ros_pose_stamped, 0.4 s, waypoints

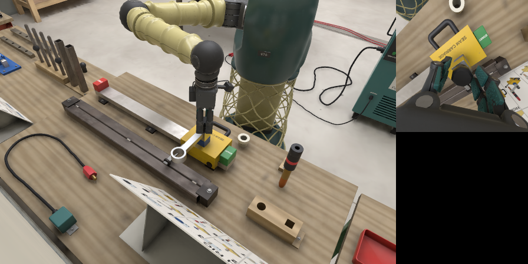R 792 -97 1027, 1 -1 -100, 94 34 1, 54. Base. Camera 1385 93 1611, -66 -24 -71, -35 94 1
pose: {position: {x: 0.7921, y: -0.0971, z: 1.0275}, orientation: {x: 0.573, y: 0.820, z: 0.001, w: 0.007}}
gripper: {position: 0.0545}
base: {forward: 0.0000, left: 0.0000, turn_left: 0.000}

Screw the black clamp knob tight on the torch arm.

pose: {position: {x: 0.7914, y: -0.0979, z: 1.0271}, orientation: {x: 0.195, y: 0.981, z: 0.001, w: 0.005}}
base: {forward: -0.0004, left: 0.0000, turn_left: 0.000}
